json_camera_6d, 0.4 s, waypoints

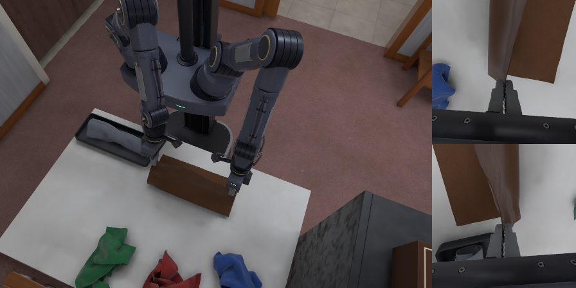R -227 64 1136, -15 70 70, -33 63 -70, 2. L 58 168 1094, -16 70 70, 33 -63 70, 2. Base. Camera 1940, 5 -47 -88
{"right": {"position": [-0.227, 0.064, 1.136], "rotation": [0.930, 0.342, -0.135, -0.333, 0.631, -0.701], "gripper": 0.002}, "left": {"position": [0.058, 0.168, 1.094], "rotation": [-0.930, -0.344, 0.132, 0.332, -0.628, 0.704], "gripper": 0.002}, "base": [0.000, 0.000, 0.000]}

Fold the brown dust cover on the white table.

{"right": {"position": [-0.218, 0.051, 1.168], "rotation": [0.930, 0.341, -0.135, -0.314, 0.551, -0.773], "gripper": 0.000}, "left": {"position": [0.068, 0.154, 1.126], "rotation": [-0.930, -0.340, 0.138, 0.316, -0.554, 0.770], "gripper": 0.000}, "base": [0.000, 0.000, 0.000]}
